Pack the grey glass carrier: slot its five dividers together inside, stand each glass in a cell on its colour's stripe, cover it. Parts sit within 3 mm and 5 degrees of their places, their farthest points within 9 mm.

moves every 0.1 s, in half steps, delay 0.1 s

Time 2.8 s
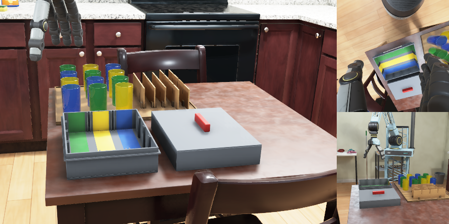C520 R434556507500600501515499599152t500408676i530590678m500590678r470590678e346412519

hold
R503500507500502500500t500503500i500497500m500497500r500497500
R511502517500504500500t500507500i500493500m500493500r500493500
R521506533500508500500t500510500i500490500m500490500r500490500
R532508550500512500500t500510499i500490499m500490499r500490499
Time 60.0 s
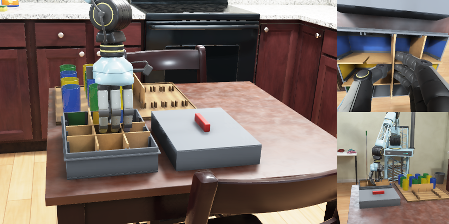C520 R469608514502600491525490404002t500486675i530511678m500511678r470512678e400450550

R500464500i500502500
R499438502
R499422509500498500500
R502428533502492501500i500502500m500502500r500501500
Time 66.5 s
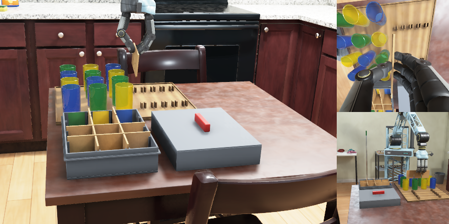C520 R475577611495600500599505510000t500488676i530509678m500510677r470510678e390442578

R489496426499540497500
R489498426499540497500
R488500427499540497500
R492500425499540497500
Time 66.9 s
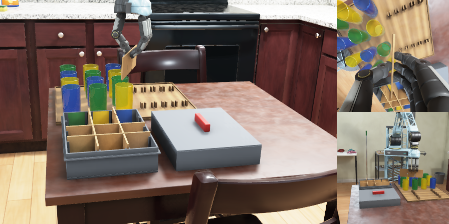C520 R473576596497600501598503482000t500488676i530509678m500510677r470510678e386436573

R489500426498540496500
R488500427498540496500
R488500427497540498500
R489500426497540498500
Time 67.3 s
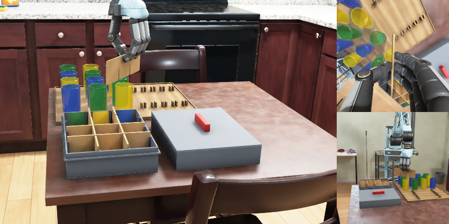C520 R471576581500600500589500455000t500488676i530509678m500510677r470510678e383432569

R491500427497540498500
R488500427498538496500
R489498426498538496500
R489500426497540498500
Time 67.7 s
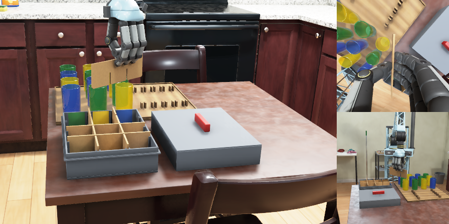C520 R469576566502600499573498432000t500488676i530509678m500510677r470510678e381430567

R490500428497540498500
R490502428496540499500
R489502426496540499500
R491506427497540498500
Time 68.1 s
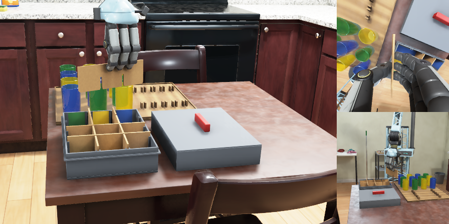C520 R467576551502600496551495414000t500488676i530509678m500510677r470510678e380429565

R490512428497538498500
R489526423497532501500
R489538426497524501500
R493546445
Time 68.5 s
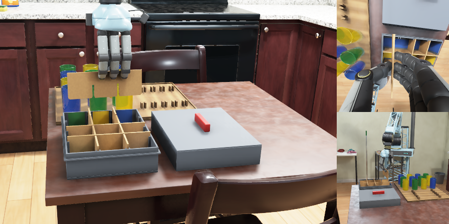C520 R465580536501600493528493404000t500488676i530509678m500510677r470510678e382430562

R496540473498504499500
R498526492
hold
hold
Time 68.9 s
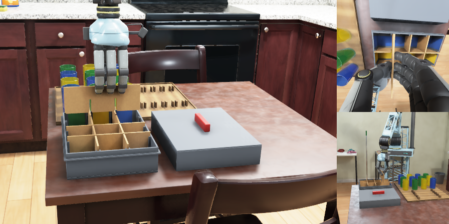C520 R465587530502600493524492403000t500488676i530509678m500510677r470511678e386434560

hold
hold
R500508500504502501500i500489496r500490496
R501518498506502502500
R502526497504502501500
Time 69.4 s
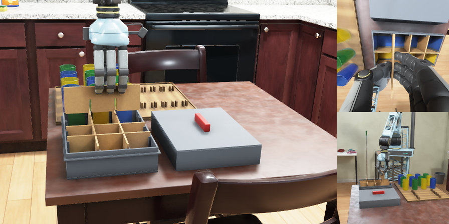C520 R464587530502600493524493403000t500488676i530509678m500510677r470510678e386434559

R502526501
R499524502
R498524499
R500528500
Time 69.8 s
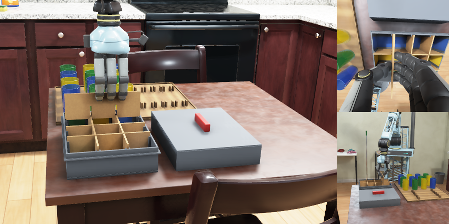C520 R465592530501600495523495403000t500488675i530509678m500510677r470510678e389437558

R499526502
R500516500
R500508500
R500502500
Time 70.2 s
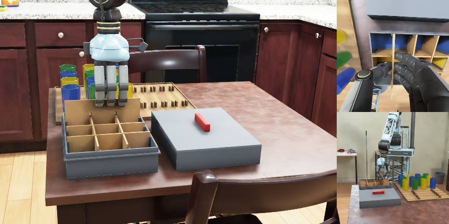C520 R465597530501600495523495403000t500488675i530509678m500510677r470510678e391440557

hold
hold
R500510500
R500518500
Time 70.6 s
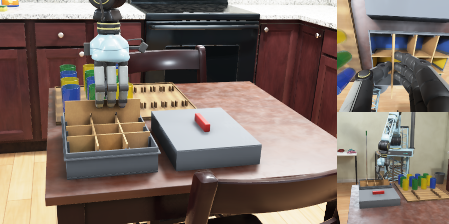C520 R465597530501600495523495403000t500488675i530509679m500510677r470510678e391440557

R500526500
R500526500
R500526500
R499526502
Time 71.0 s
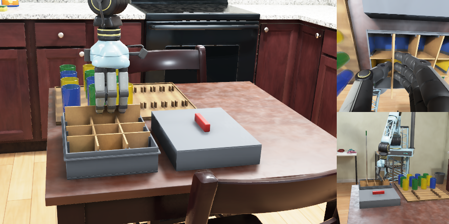C520 R465601530501600495523495403000t500488675i530509679m500510677r470510678e393442557

R499526502
R500526500
R500526500
R500524500
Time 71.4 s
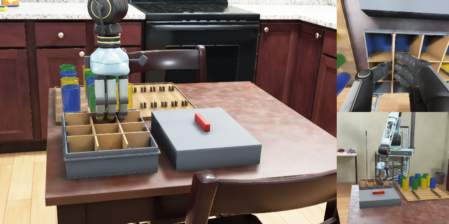C520 R465606530501600495523495403000t500488675i530509679m500510677r470511678e396445557

R500516500
hold
R500508500502500501500
hold
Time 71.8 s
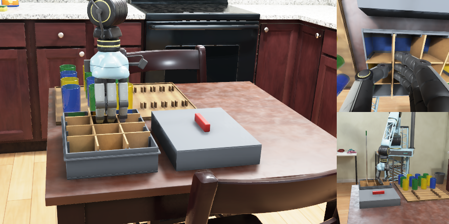C520 R465608530502600495523495403000t500489675i530509678m500510677r470511678e397446556

hold
R500500500500500500500
hold
hold
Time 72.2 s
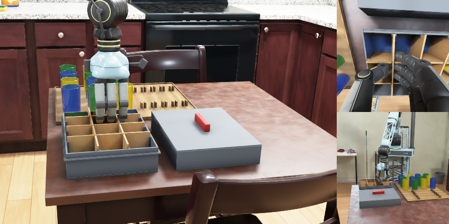C520 R465608530501600496523495403000t500488675i530509679m500510677r470511678e397446556

hold
R500500500
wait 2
Rt500517492i500489495r500489495
Rt500512495i500492497m500493498r500492497
R500504500t500504498i500498499m500498499r500498499
R500508500t500499500i500501500m500501500r500501500
hold
Rt500499500i500501500m500501500r500501500
Rm500501500r500501500
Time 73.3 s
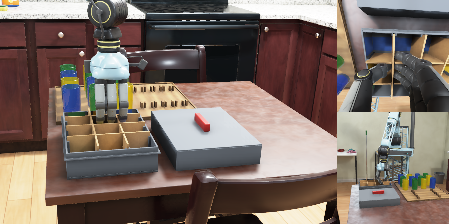C520 R465609530501600496523495403002t500487676i530511679m500512678r470512678e397447556

R500498500t500497500i500503500m500503500r500503500
R500486500t500496500i500504500r500503500
R500470500i500502500r500502500
R498450499m500500499
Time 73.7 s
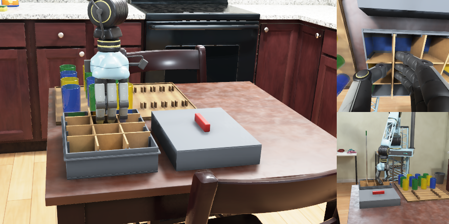C520 R465607530501600496523495403007t500484676i530514679m500514678r470515678e397446556

R498440499m500499500r500499500
R500446500i500502500m500500501r500499500
R499462502m500501501r500501500
R499482502i500501499m500501500r500501500
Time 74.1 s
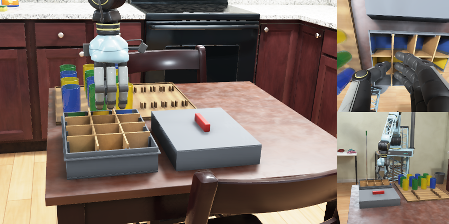C520 R465596530502600496523495403009t500482676i530515679m500514678r470515678e392440557

hold
hold
hold
Rt500499501i500502501m500501501r500501501
Rt500487505i500519506m500513504r500519505
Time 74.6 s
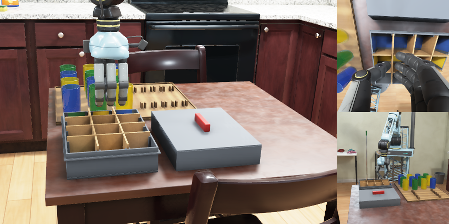C520 R464595530501600496523495403009t500482676i530515678m500515678r470516678e390438557

Rt500463508i500557505m500538507r500557505
Rt500442504i500586490m500558503r500583492
Rt500439496i500584475m500555497r500584475
Rt500459493i500553475m500540493
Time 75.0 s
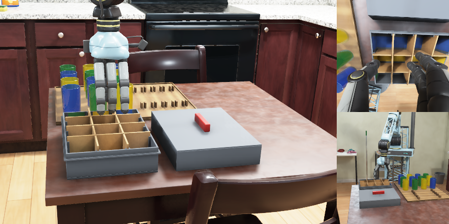C520 R464595530501600496523495403097t500441684i530585680m500561685r470584681e390439557

Rt500477493i500524484
Rt500487495m500509497r500510492
Rt500492497i500505496
R500498500t500499498m500499499r500503497
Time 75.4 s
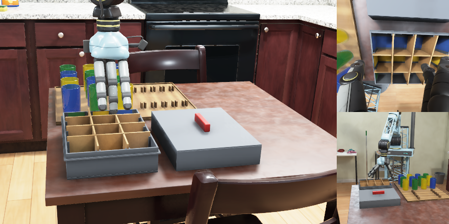C520 R464595530501600496523495403152t500409677i530622660m500590679r470623659e390439557

R500494500t500506500i500502498m500495500
R499488502t500509500m500492500
R498482506t500510500i500501499m500490500
R496478514t500510499m500490499
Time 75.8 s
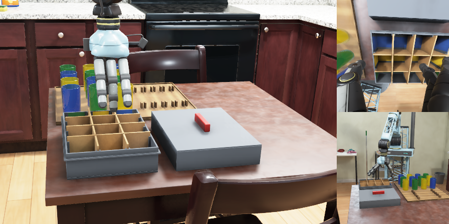C520 R464593530501600496523495403145t500415676i530624657m500583679r470624657e390438557

R492478523t500509499m500490499
R488480533500498500500t500507500m500490500
R486484543500492500500t500506500m500490500
R484490549500488500500t500506500m500489500
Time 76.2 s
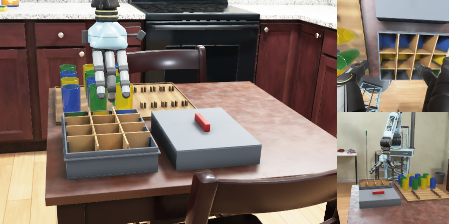C520 R463589536502600496524495403121t500425676i530624657m500570678r470625657e387435560

R483494551500484500500t500507500m500489500
R484496549500480500500t500508500m500489500
R484498549502480501500t500508500m500489500
R484502549502480501500t500509500m500489500
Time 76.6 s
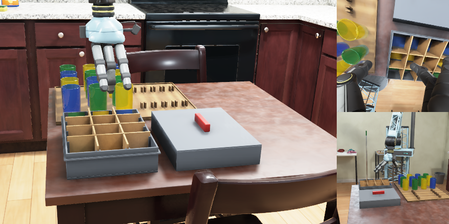C520 R459588546502600496536495407100t500433676i530624657m500556678r470625657e383431564

R484500549500480500500t500509500m500495500
R484500549500480500500t500509499m500495500
R484500549500480500500t500509499m500496500
R485500548502480501500t500509500m500496500
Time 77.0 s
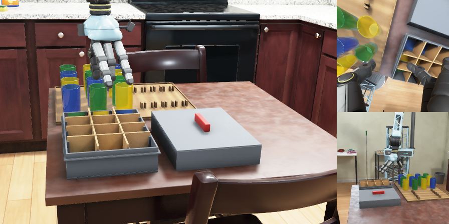C520 R456588556503600496549496413082t500443676i530624657m500548678r470625657e381430567

R484500549502480501500t500509500
R484500549500480500500t500503500i500499501m500494499r500499501
R484502549500480500500t500508499i500495505m500485498r500495504
R485504548500480500500t500502500i500500499m500501500r500501500
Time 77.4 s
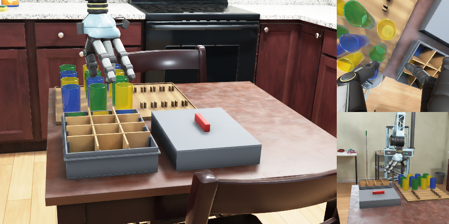C520 R453588566503600497561496421069t500450676i530624657m500542678r470624657e378428570

R485508545500484500500t500502500m500505501
R488512540500486500500i500504496r500502498
R491518532502490501500i500503497
R493520522i500503497
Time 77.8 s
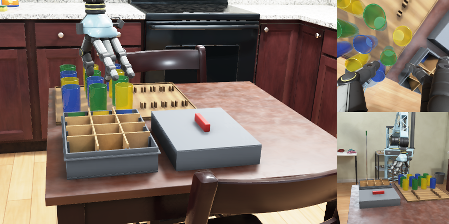C520 R450590575503600497569496428068t500453676i530620661m500544678r470624657e377428573

R496518509
R497514505500500500500i500503497
Ri500506495
hold
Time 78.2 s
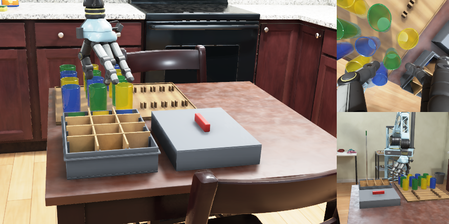C520 R449594577503600498570496429068t500453676i530618663m500544678r470624657e379430574

Ri500505496
Ri500503497
Rm500499500
R500510500t500504500m500496500
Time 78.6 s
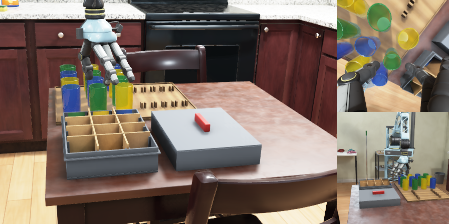C520 R449594577503600498570496429068t500453676i530624658m500544678r470624657e379430575

R499524502t500505500m500495500
R499534502m500495500
R499532502t500505500m500495500
R500522500t500505500m500495500
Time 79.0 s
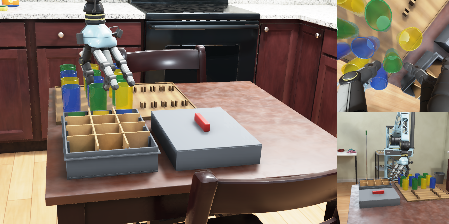C520 R449599577503600498570496429059t500457676i530625657m500539678r470624657e382432575

Rt500505500m500495500
Rt500505500m500501500
Rt500503500i500499501m500495499r500500501
Rt500507499i500494505m500486497r500497503
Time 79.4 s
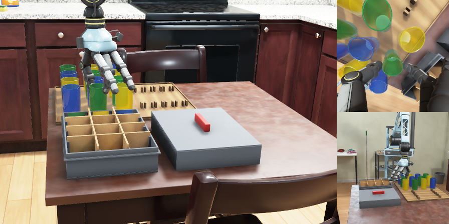C520 R449601577503600498570496429053t500461676i530625657m500537678r470624657e383434575

Rt500511497i500493506m500478494r500493506
R500488500t500513497i500492506m500478494r500493506
R500472500t500515497i500492506m500478494r500492506
R500444500i500492506r500492506
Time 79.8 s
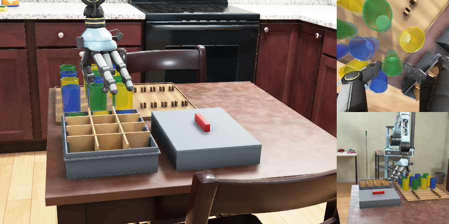C520 R449599577503600498570496429050t500462676i530617663m500534678r470618662e383434575

R498416499i500492505r500492506
R501402496i500492505r500492505
R499402490i500492505r500492505
R501420469i500492505r500492505
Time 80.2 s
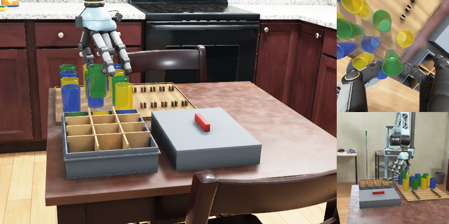C520 R449583577503600498570496429049t500462676i530607670m500534678r470608669e374425574

R503438442i500492505r500492505
R505460412
R506476396
R506490386
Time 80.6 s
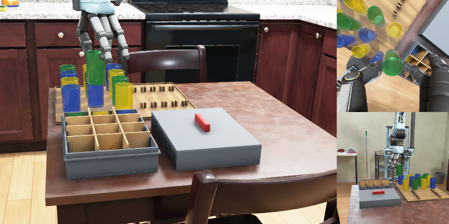C520 R450571564503600498570496429049t500462676i530599675m500534678r470600675e367419567

R505496383
R504500382
R505500383
R505500383497502501500
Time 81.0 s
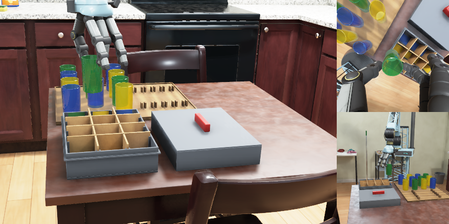C520 R451571541503600498570497429049t500462676i530598676m500534678r470599675e368419557

R507500385
R507500385
R505498383
R505498383
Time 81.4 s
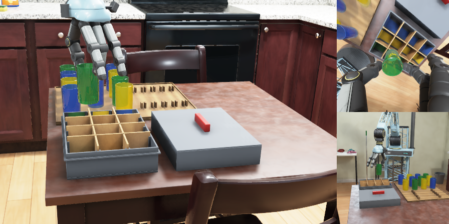C520 R453571517502600497570496428049t500462676i530598676m500534678r470599675e371421546

R504500385
R505506388
R504510392
R503518416
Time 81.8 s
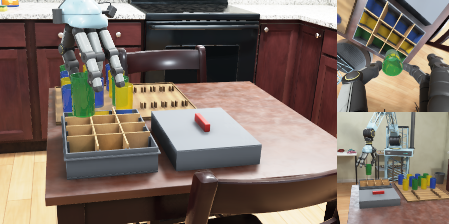C520 R454572494502600497570497428049t500462676i530598676m500534678r470599675e373425535

R503522445
R500518474
R501508491
hold
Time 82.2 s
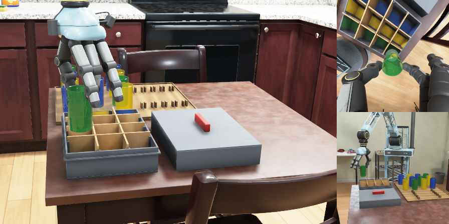C520 R454576484502600497570497428049t500462676i530598676m500534678r470599675e376429528

hold
R499502502
R500514500
R500530500503500499500
R501552498
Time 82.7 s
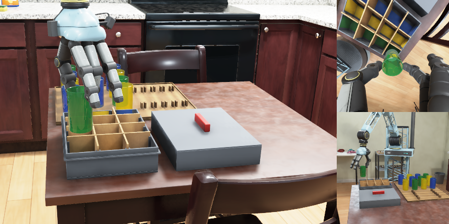C520 R454577484503600497570496428049t500462676i530598676m500534678r470599675e377429528

R501568498
R501576503
R501576503
R498566499
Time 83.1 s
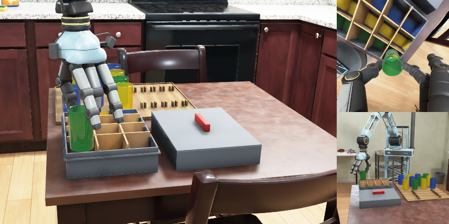C520 R455589484502600498570497428049t500462676i530598676m500534678r470599675e383436524

R498550499
R500532500
R499520502
R500510500
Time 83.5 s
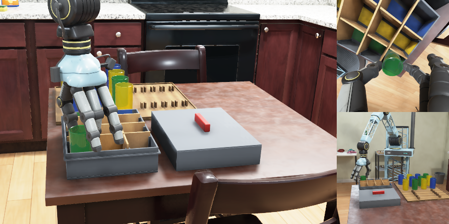C520 R454601484502600498570497428049t500462676i530598676m500534678r470599675e388442522

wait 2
Rt500511497m500484496
Rt500504499m500494499
Rt500499500m500501500
hold
R500502500t500499500
R500500500t500499500m500501500
